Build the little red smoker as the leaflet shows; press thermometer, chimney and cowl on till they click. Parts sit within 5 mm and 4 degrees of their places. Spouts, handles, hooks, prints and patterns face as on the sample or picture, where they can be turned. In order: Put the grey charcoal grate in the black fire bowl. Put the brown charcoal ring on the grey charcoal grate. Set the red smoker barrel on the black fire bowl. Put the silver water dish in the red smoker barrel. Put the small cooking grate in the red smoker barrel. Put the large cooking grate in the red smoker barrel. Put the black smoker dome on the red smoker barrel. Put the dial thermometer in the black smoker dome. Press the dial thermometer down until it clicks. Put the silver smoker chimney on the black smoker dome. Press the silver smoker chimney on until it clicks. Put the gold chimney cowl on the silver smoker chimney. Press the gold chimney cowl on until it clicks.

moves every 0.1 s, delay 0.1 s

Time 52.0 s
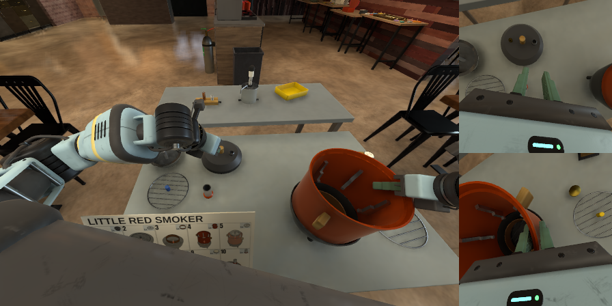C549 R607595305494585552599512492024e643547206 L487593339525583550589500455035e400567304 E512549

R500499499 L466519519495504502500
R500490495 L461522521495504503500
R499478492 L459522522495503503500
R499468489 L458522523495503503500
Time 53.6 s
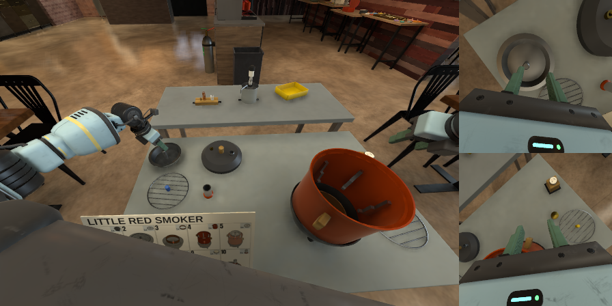C549 R619571325524582552590501457048e641546228 L423629375517596521579499438045e383567292 E512549

L494503503
hold
L499500501
hold
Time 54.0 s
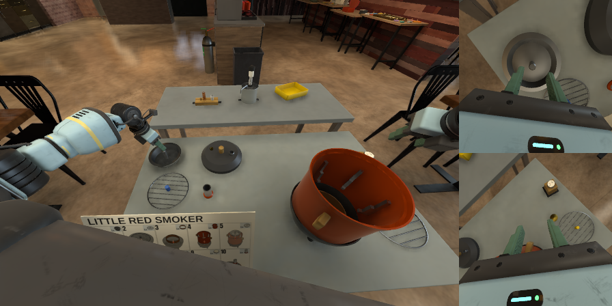C549 R620571326525582552589501455048e640547231 L420631376516597520578500438045e384567293 E512549

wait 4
R501500500
hold
hold
hold
L500510502
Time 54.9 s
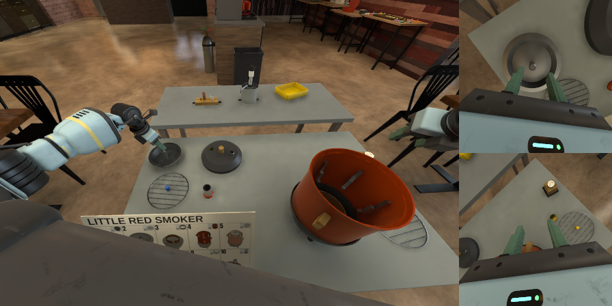C549 R621571326525582552589501455048e640547231 L420631376516597520578500438045e384567293 E512549

L500519504
L500525505
L500524505
L501522504
